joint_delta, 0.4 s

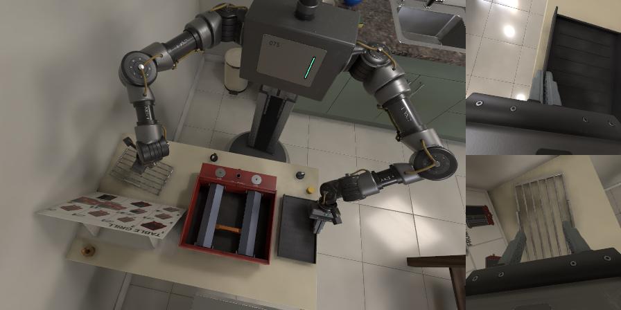R joints 96 28 -132 76 -76 -4 51, 573 -455 124, -2 -50 -87, -100 4 0, 65. L joints 79 45 -122 105 -32 -49 -38, 564 336 36, 59 10 -80, 15 -99 -2, 4. Torso joints 848. Base. Camera 827 7 1027, -43 -11 -90, -33 94 5

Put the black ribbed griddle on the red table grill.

R500501500500501500499500 L640499537611264544700497 B500500500
